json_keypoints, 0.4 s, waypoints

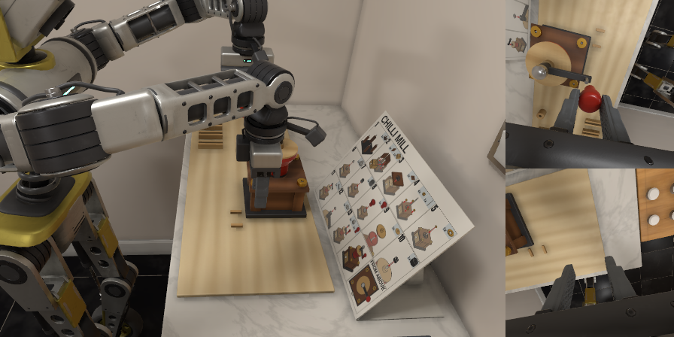R 518 -145 260, 0 0 -100, 16 -99 0, 42. L 460 119 306, 0 0 -100, -99 -17 0, 28. Camera 531 -693 706, -4 81 -58, 99 9 6
{"right": {"points": [518.5, -144.8, 379.8, 513.3, -114.5, 259.8, 523.5, -175.4, 259.8]}, "left": {"points": [460.5, 119.3, 425.9, 436.5, 114.9, 305.9, 484.1, 123.2, 305.8]}}

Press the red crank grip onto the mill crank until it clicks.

{"right": {"points": [518.6, -144.9, 379.8, 513.4, -114.6, 259.7, 523.5, -175.4, 259.8]}, "left": {"points": [465.4, 122.1, 421.9, 455.7, 120.7, 301.9, 475.4, 124.1, 302.0]}}
